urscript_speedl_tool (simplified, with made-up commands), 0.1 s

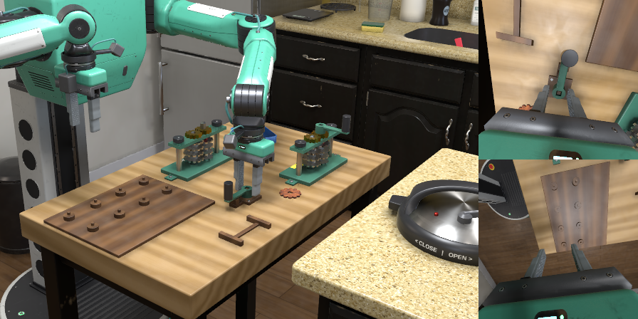R -320 496 1332, 1 100 0, 80 -1 -60, 53. L 29 669 1386, 0 100 -1, -80 1 61, 37. Base. Camera 699, 1 40 92, 100 -1 0

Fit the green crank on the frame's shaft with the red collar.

right: speedl(in_tool([0.000, 0.000, 0.000, 0.00, 0.00, 0.00]), a=5)
right: rq_move(133)
left: speedl(in_tool([0.002, -0.001, 0.014, 0.00, 0.00, 0.00]), a=5)
left: rq_move(170)
set_base([0.000, 0.000, 0.00])
